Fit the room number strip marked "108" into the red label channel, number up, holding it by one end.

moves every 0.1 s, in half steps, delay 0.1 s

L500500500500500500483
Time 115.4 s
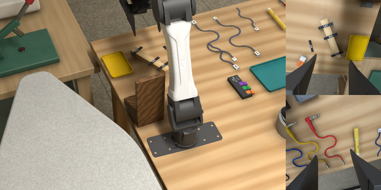C546 R642705565500600498405499468075 L501705520501600500405501470075

L507502508500498500500
L519506521498496501479
L531522545500486500500
L547542573501476502482
L553570580501468502500
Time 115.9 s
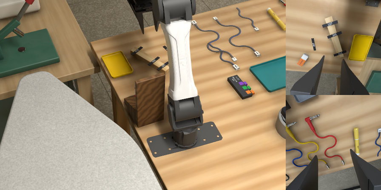C546 R642705565500600498405499468075 L506708526501600500407500463023

L554592577499464503500
L544600559499468503500
L532594547501474502500
L520576529501484502500
L512560511
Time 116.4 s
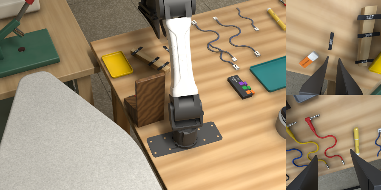C546 R642705565500600498405499468075 L514725538500600501417500445023

L507544502496496501500
L503532497
hold
hold
hold
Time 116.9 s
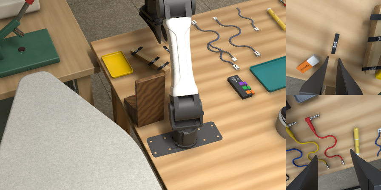C546 R642705565500600498405499468075 L515729539500600501418500443023

L508508498497500499500
L510506497501500497500
L509518495499498496500
L506530492496496495500
L506528494
L506528498497498497500
L503526497
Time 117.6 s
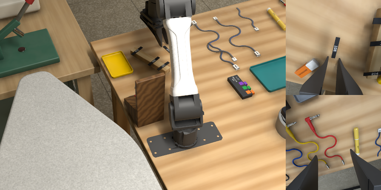C546 R642705565500600498405499468075 L516732538502600500418502443023

hold
L503518495
L503516495497500499478
hold
hold
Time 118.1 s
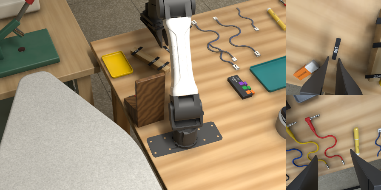C546 R642705565500600498405499468075 L516733538502600501418502443008

L501518491496498499500
hold
hold
L494490496498494501500
L489468499502486499500
L486462496503466501500
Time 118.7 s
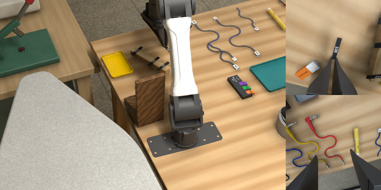C546 R642705565500600498405499468075 L516732538502600500419502442008

L482462497503442503500
L482466495506426504500
L485476486503420503500
L488490481501418502500
L489504480501420502500
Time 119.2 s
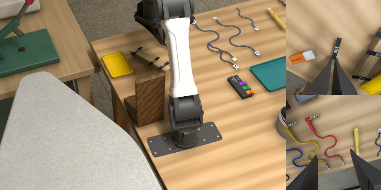C546 R642705565500600498405499468075 L513728536501600501452501412008

L493514483501430502500
L494522487503442501500
L495528491501464502500
L496530493498480501515
L496520495
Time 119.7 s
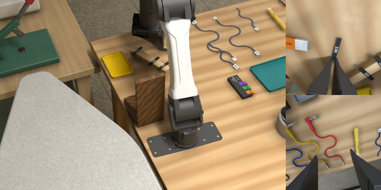C546 R642705565500600498405499468075 L513732533501600500492500400008

hold
L496518506
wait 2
L502490506503500501500
L508464506501506502500
L512458505500534500500
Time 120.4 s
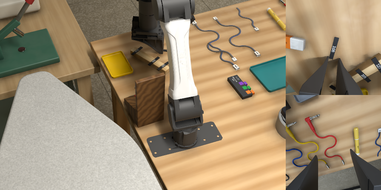C546 R642705565500600498405499468075 L513732531502600497492497400023

L515458508502568499500
L516470510506594498500
L516484505503606497500
L515494501501610497500
L515498501501612497500
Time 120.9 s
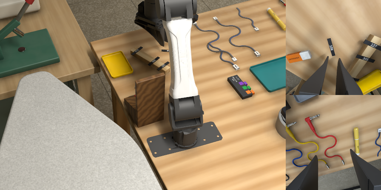C546 R642705565500600498405499468075 L516725532502600499435500424023

L515498501501612497500
L514496504501612497500
L514494504504612499500
L516494503504612501500
L516496503504612501500
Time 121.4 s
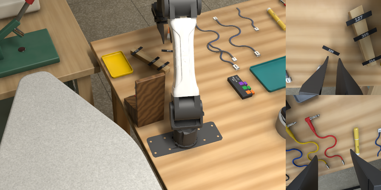C546 R642705565500600498405499468075 L519724532501600499400501497023

L515496501504612501500
L513498500504612501500
L513496500504612501500
L513496500504612501500
L513498500505612503500
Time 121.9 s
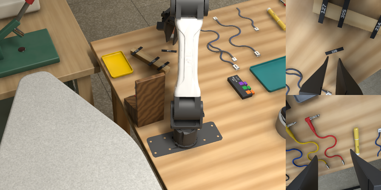C546 R642705565500600498405499468075 L521725532501600500430501571023

L513502500505610503500
L511504501504606501500
L509506501504594501500
L509506501504578501500
L509506501504554501500
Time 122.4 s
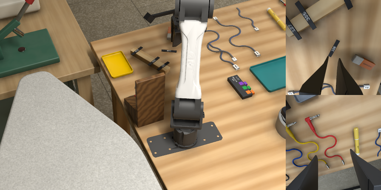C546 R642705565500600498405499468075 L523727532501600500495500600023

L507506502503534501500
L504504501
hold
hold
hold
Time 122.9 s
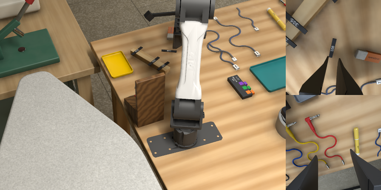C546 R642705565500600498405499468075 L524728532501600500509500600023

L507498496502502499500
L511500490501500497500
L513508487503502495500
L511514490503504495500
L510524493501504496500
L506530494499504496500
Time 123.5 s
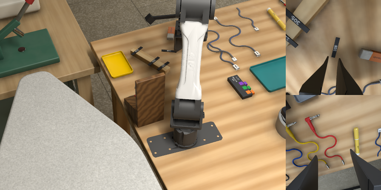C546 R642705565500600498405499468075 L525731530503600499510500600023

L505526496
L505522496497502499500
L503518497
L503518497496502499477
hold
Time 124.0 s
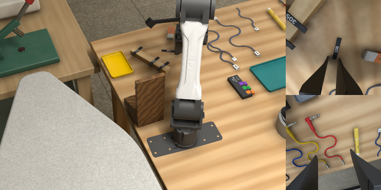C546 R642705565500600498405499468075 L526733530504600500510500599023

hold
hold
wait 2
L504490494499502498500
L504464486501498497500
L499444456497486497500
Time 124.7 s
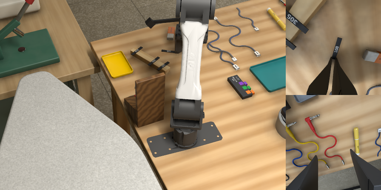C546 R642705565500600498405499468075 L526732528504600498510501599008

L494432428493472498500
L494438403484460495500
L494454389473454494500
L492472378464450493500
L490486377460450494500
